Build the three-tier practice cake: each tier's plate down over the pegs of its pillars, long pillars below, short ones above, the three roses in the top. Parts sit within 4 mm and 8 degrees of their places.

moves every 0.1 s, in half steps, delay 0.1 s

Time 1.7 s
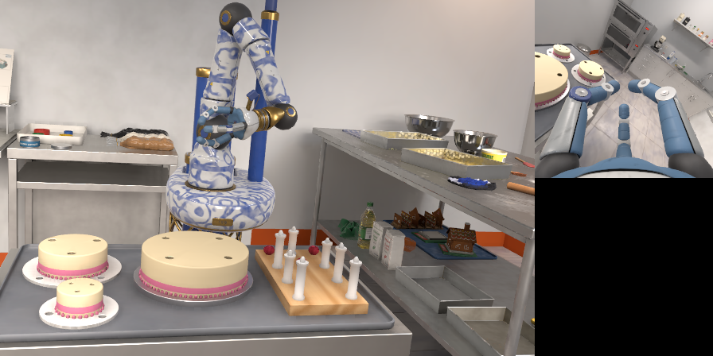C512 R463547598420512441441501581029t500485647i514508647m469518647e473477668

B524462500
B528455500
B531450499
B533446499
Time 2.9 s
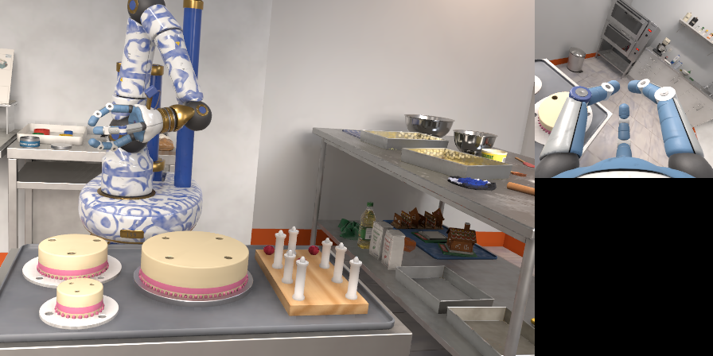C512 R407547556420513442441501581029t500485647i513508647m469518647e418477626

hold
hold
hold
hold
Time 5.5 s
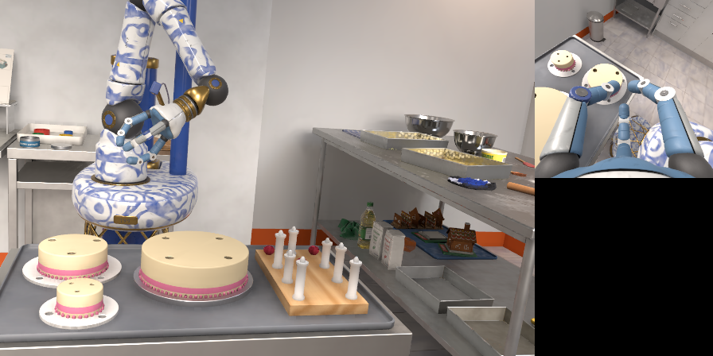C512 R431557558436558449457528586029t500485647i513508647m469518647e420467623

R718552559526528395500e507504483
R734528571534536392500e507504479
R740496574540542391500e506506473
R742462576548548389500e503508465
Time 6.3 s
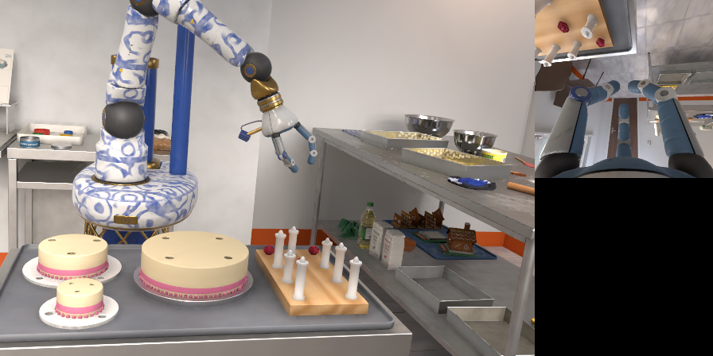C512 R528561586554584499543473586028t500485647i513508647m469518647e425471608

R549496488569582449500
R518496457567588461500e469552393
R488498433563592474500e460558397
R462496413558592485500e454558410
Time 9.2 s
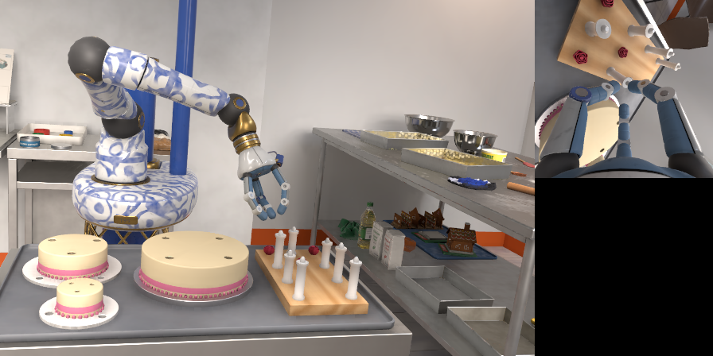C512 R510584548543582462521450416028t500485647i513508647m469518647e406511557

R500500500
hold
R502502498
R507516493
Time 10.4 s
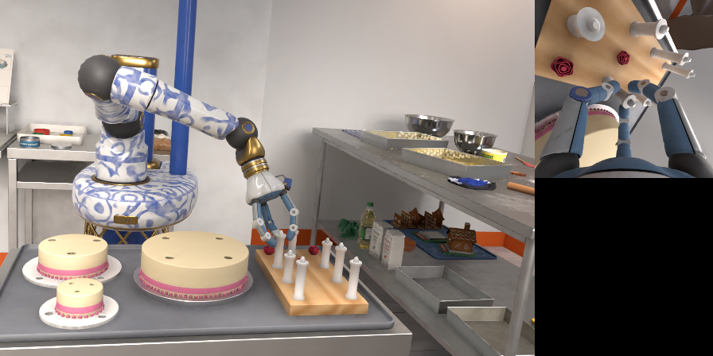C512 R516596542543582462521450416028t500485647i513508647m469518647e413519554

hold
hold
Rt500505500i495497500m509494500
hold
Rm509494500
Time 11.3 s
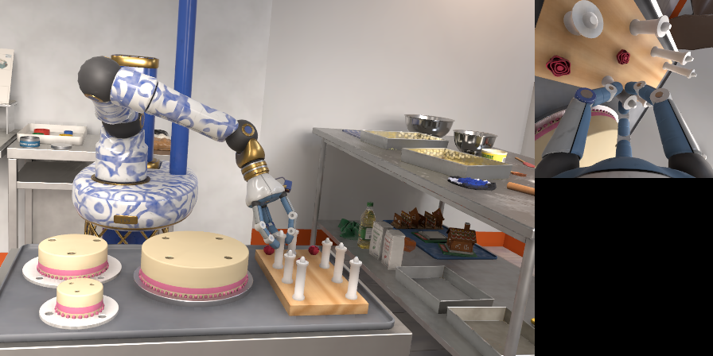C512 R516597541543582462521450416014t500489647i509505647m479512648e413520553

Ri498500499m511494495
Rt500504498m511493494
Ri496500498m511493494
Rt500505498i495500498m511492494
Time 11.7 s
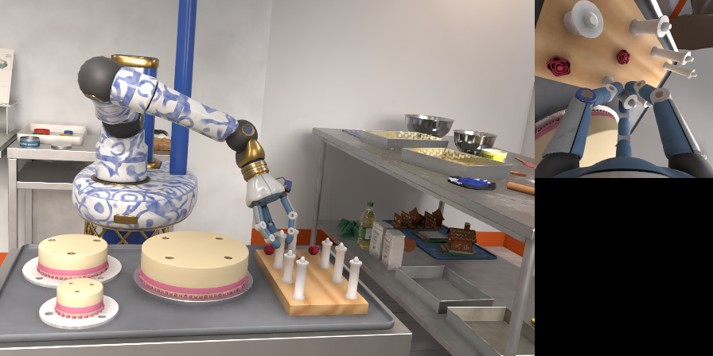C512 R516597541543582462521450416013t500490647i510505647m481511647e413520553

hold
R500496500
R500480500
R498458498
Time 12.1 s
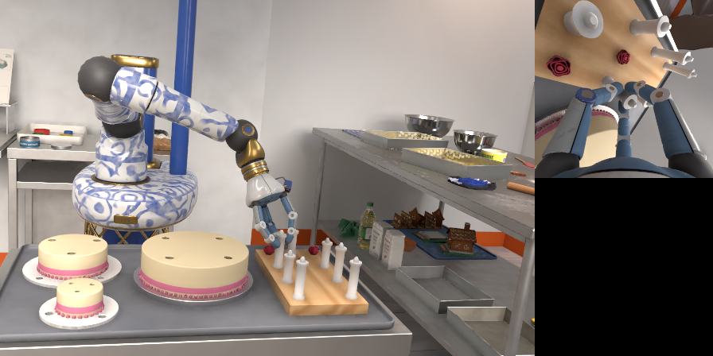C512 R516596541543582462521450416013t500490647i509505647m481511647e413520554

R488438488e476470512
R476426475500502500500e464468514
R461432459502510502500
R449446445502518502500
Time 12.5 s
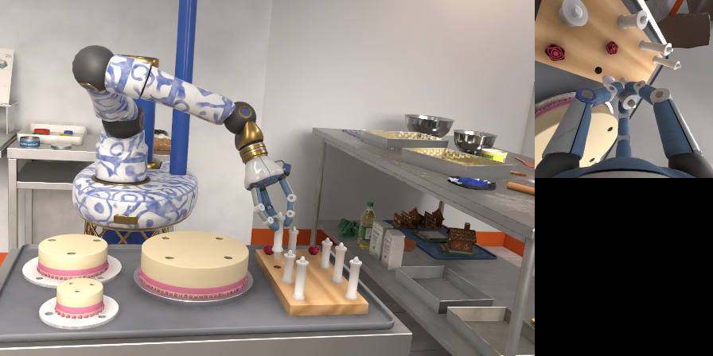C512 R512582538543582462520450416013t500490647i509505647m481511647e405512557

R442462438502522502500
R437472435503522504500
R437480435503522504500e465494507
R440486438501522504500e468500505
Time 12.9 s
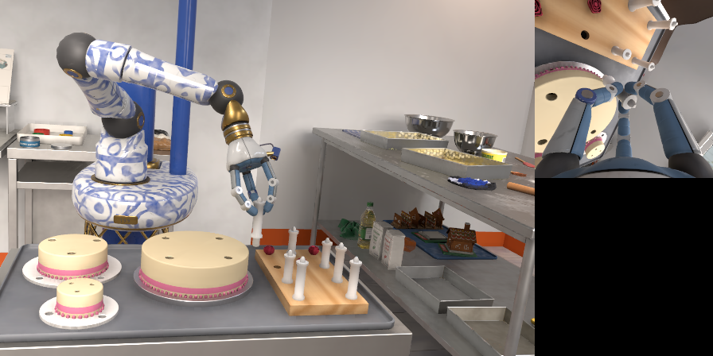C512 R498574524535584458507453412013t500490647i509505647m481511647e396508559

R454496452500514502500
R471504468
R485506484
hold
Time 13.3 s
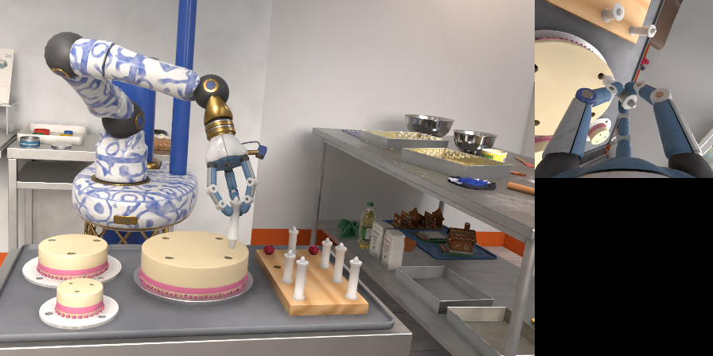C512 R489574515530584455500453412013t500490647i509505647m481511647e392509560

hold
hold
R498506502502500500500
R498512502504500497500
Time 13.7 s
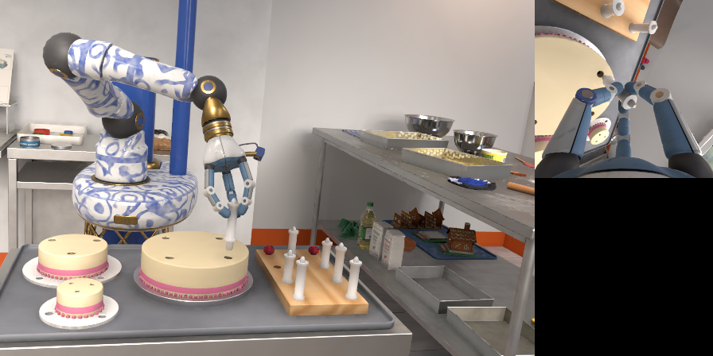C512 R489574515530584455500453412013t500490647i509505647m481511647e392509560

R498514502504500497500
R498514500504500497500
R498512500
R500510500
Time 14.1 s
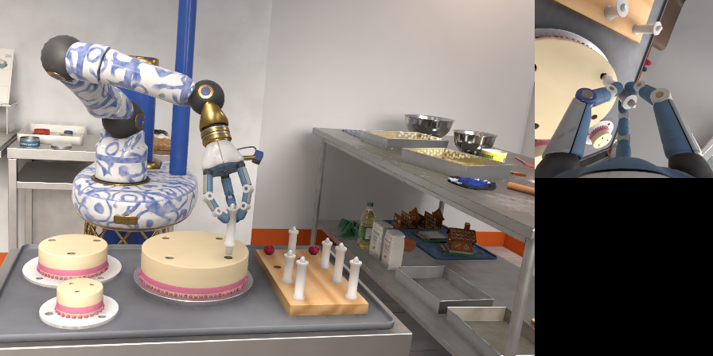C512 R489577515532585458499455410013t500490647i509505647m481511647e391511559

R500510500
R500512500
R500514500
R500516500
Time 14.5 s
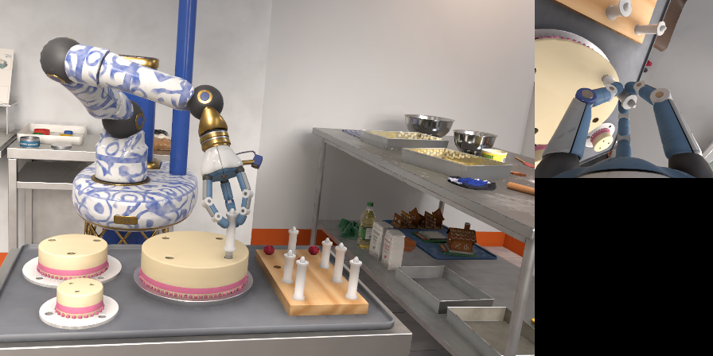C512 R489580515532585458499456410013t500490647i509505647m481511647e391512558

R500518502
R500516502
R500510500
hold
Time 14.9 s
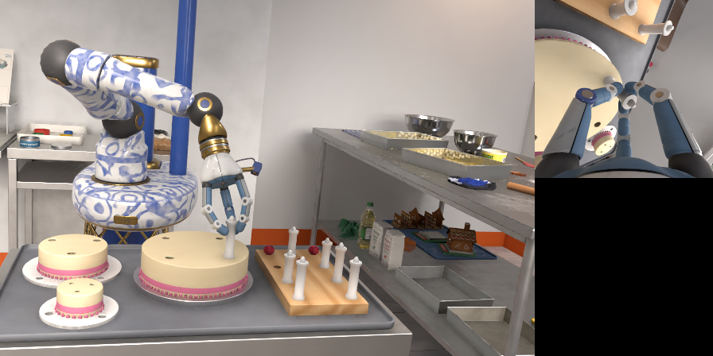C512 R489584515532585458499456410012t500490647i509505647m481511647e392514558

hold
Rt500491500i505503500m492505500
Rt500492498i507504499m493504498
Rt500492498
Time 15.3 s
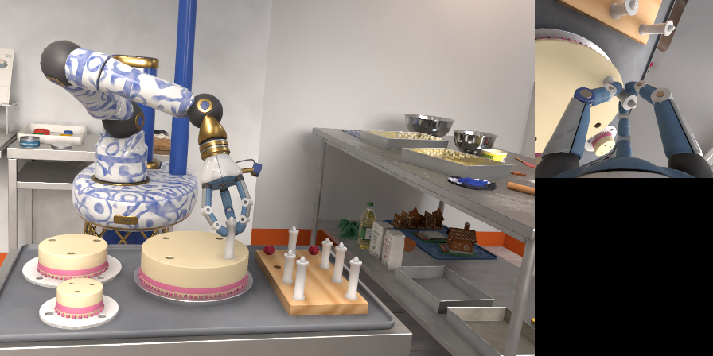C512 R489584515532585458499456410018t500486647i511506646m479513646e392514558

Rt500497500i503502501m490505500
Rt500501501i500500501m493504501
Rt500503501m495502501
Ri498499500m499500501
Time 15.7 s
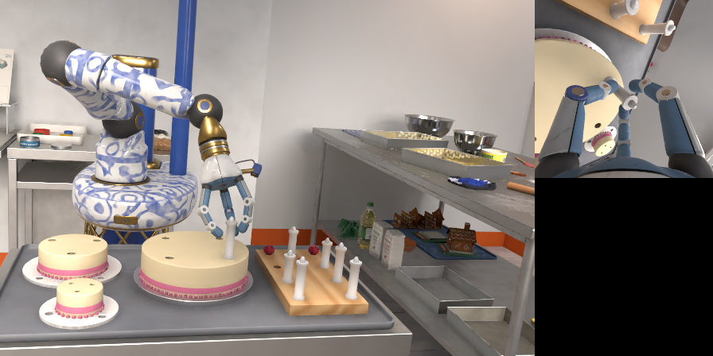C512 R489584515532585458499456410030t500483646i515508647m469518646e392514558

hold
hold
hold
R501492508
R500482514
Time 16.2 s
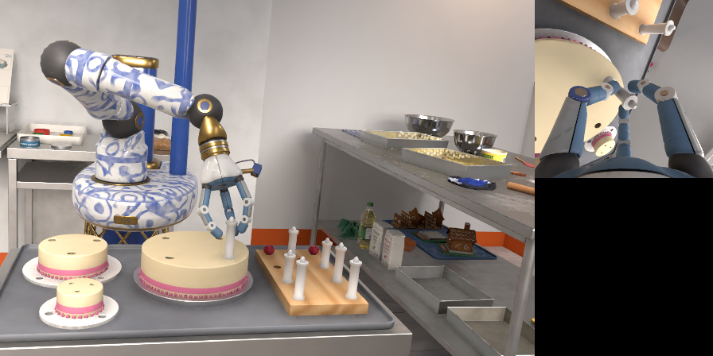C512 R489584515532585458499456410029t500484646i513507647m469518647e392514558

R493466519e487484510
R491452522e484480515
R514458522500496500500
R544472520500490498500
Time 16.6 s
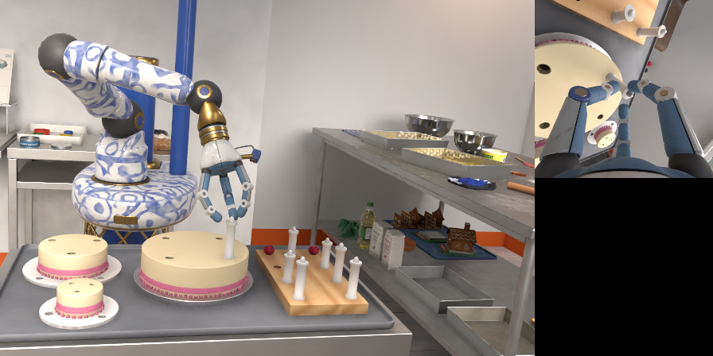C512 R489575520533585458500455410028t500484646i513507647m469518647e390509560

R559490517498480498500
R559504515495470497500
R564512518495466495500
R574516519495464495500e535538476
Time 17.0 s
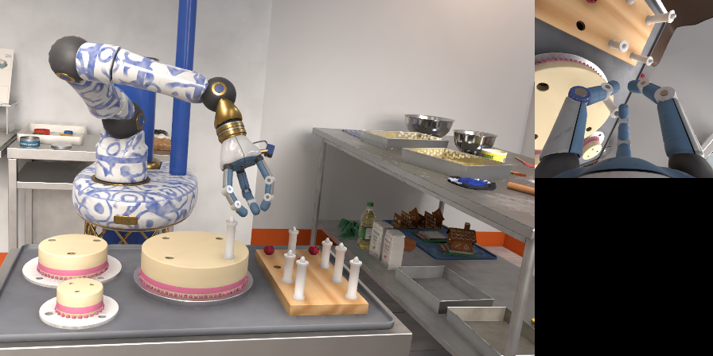C512 R501575523540583462514454413028t500484646i513507647m469518647e396511558

R580518522495464495500e545540477
R582520522495466495500e550540480
R576520521495466495500e548542482
R570518518495466495500e542542485
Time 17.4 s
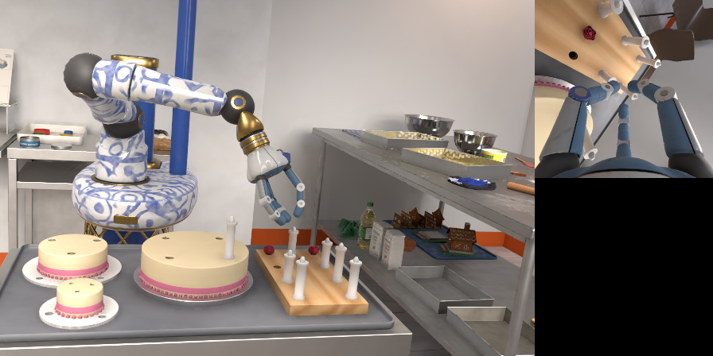C512 R519579528552581472535450421028t500484646i513507647m469518647e405519554

R563516515495468495500
R561518515497474496500
R550518510498486498500
R539518506
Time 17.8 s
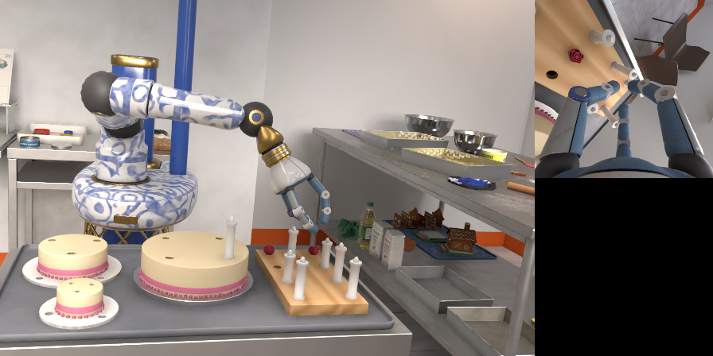C512 R533583532558579482550447431028t500484646i513507647m469518647e415527551

R521510503
R506504501500500498500
hold
hold
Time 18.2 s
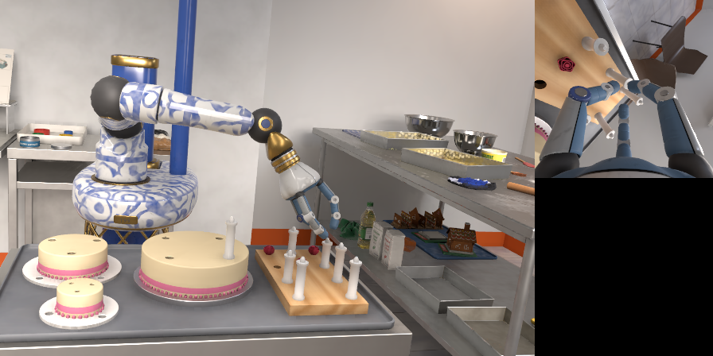C512 R537585532559579482550447432028t500484646i513507647m469518647e420529551

R510514496
R521528495
R527534492
R525534492
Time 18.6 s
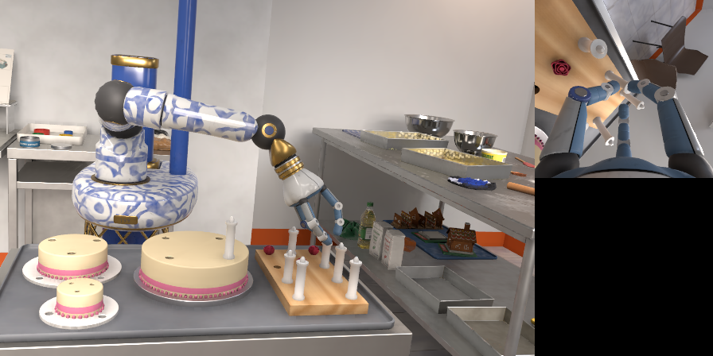C512 R540589531559579482550447432028t500484646i513507647m469518647e422531551

R521528495
R515522494
R511520490
R508516489
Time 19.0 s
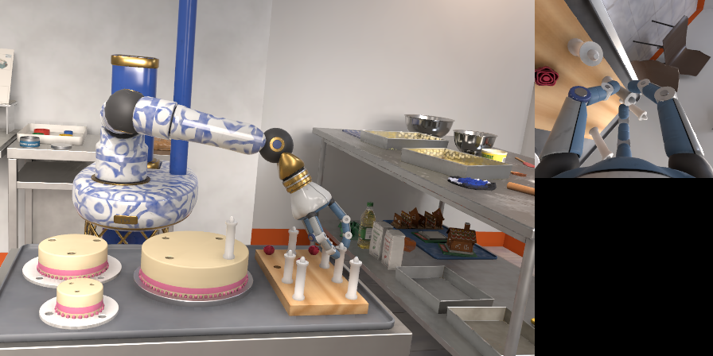C512 R544595530559579482550447432028t500484646i513507647m469518647e428536552

R507508491
hold
hold
hold
hold
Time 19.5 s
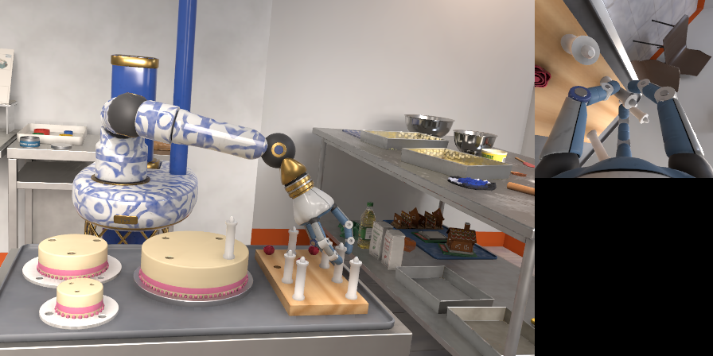C512 R546597528559579482550447432028t500484646i513507647m469518647e429537552

Rt500506500i495498500m509495500
Rm509495501
Ri496498500m509495500
Rm507496500
hold
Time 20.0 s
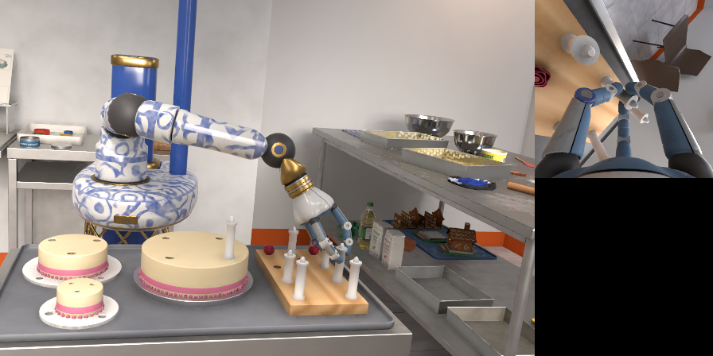C512 R545597528559579482550446432015t500490646i509506647m478513647e429537552

Rm508496498
Rt500501501i497499499m510495497
Rm512494496
Ri494500498m513493495
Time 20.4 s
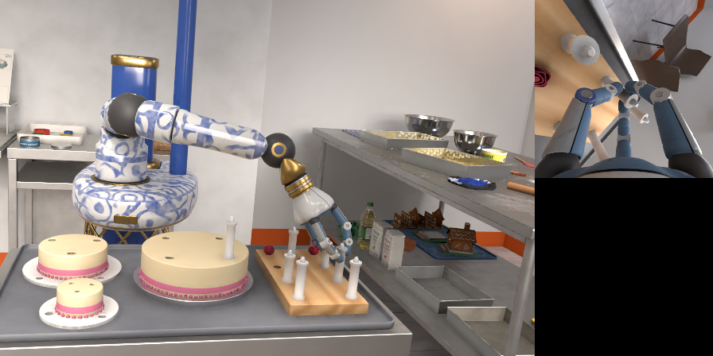C512 R545597528559579482550446432014t500489647i510504647m480511648e429537552

Rt500502499i493500497m513493494
Rt500503497i491501496
hold
R500494502
R500474502
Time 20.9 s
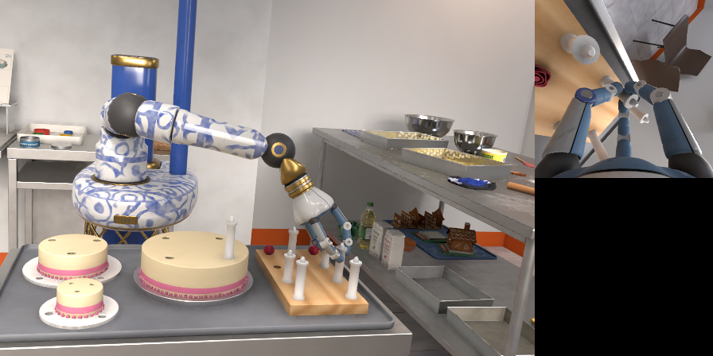C512 R545597528559579482550447432013t500490647i509504647m481511647e429537552

R498450500e492486501
R485424496
R470410492
R452414489500510500500
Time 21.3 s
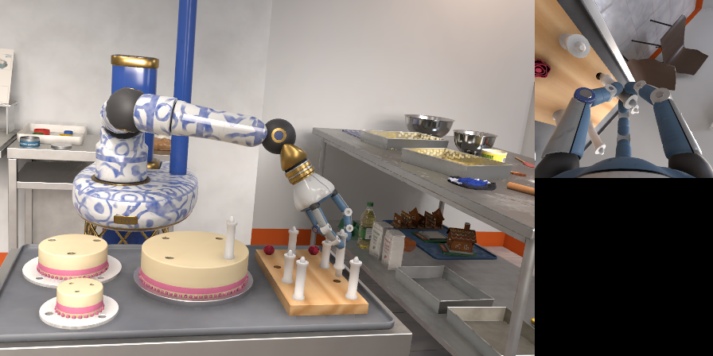C512 R544587528559579481550446432013t500489646i509504646m481511647e427533552

R433426486502522502500
R416440481502530502500
R408450478502532502500
R406458478502530502500e427454515
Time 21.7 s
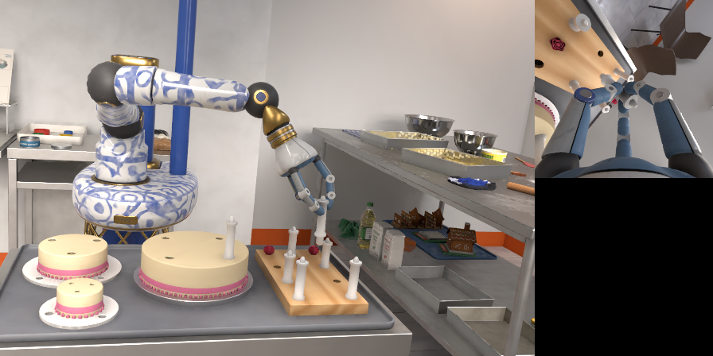C512 R528569524555579472537447424013t500489646i509504646m481511647e411517554

R403462477502530502500e428462517
R401464477502530502500e429462523
R401464477502530502500e431462527
R403464477502530502500e436464530
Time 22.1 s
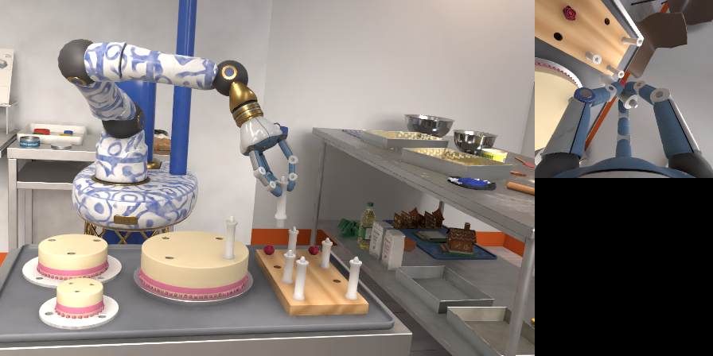C512 R506560519547579462520448417013t500489646i509504646m481511647e395509559

R401464475503530504500e438466534
R401464475503530504500
R403466477502530502500
R403478477502532502500
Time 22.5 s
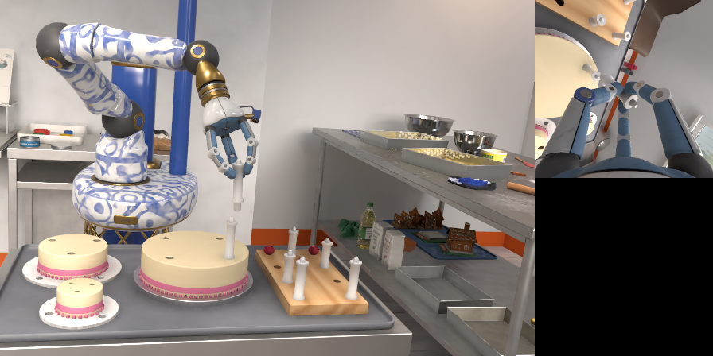C512 R487553515538580454504449414013t500489646i509504646m481511647e385504565

R405498476502534502500
R422532480502528502500e463498520
R439564483500520502500e468512505
R458588488e477522493
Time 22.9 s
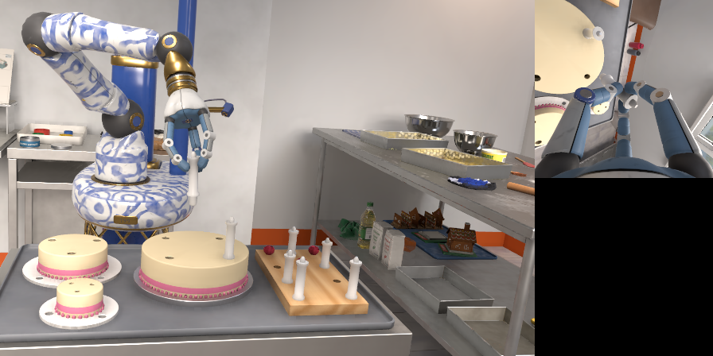C512 R467553510527581448484451415013t500489646i509504646m481511647e375500572

R477594495500504500500e486528486
R490578500e494526485
R496554501e500520486
R498528500
